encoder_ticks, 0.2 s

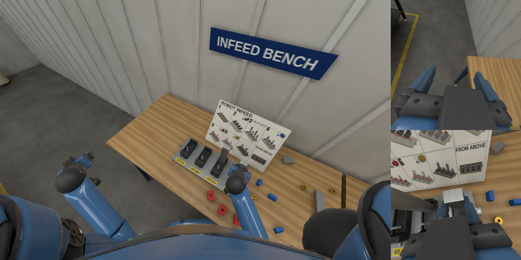R joints -16 -26 128 -35 -73 52, 396 -252 126, 58 -40 -71, -57 -82 0, 38. L joints 43 -10 138 0 -75 4, 393 507 265, 58 55 -60, 71 -70 5, 94. Torso joints 783. Base. Camera 105 -2 851, 61 -2 -80, -3 -100 0
1867,1755,3504,1652,1214,2640,38,2537,1937,3613,2047,1199,2091,94,783,0,0,2048

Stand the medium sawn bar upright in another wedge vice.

1875,1756,3493,1653,1226,2639,0,2538,1937,3613,2047,1200,2091,94,783,0,0,2048
